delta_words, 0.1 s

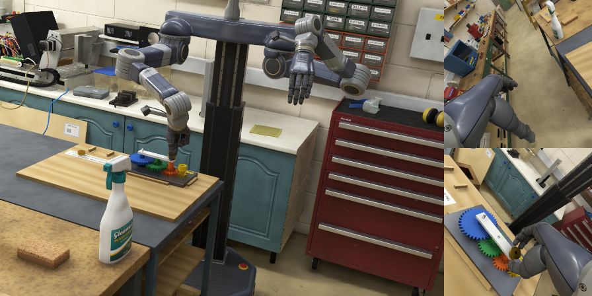R -103 623 1614, 0 100 0, 3 0 100, 32, tips 15 23 124, 24 70 125, 6 70 125, -10 40 66, -21 39 60. L 267 365 1565, 0 100 0, 16 0 99, 96, tips 15 12 123, 21 -106 124, 4 -106 125, -13 -107 122, -28 -104 102. Base. Camera 724, 4 34 94, 99 -11 0

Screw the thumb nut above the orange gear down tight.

R left 1 ccw 2 open 1t500500500i500500500m500499500r500500500l500500500 L right 0 tipaway 0 B500500500
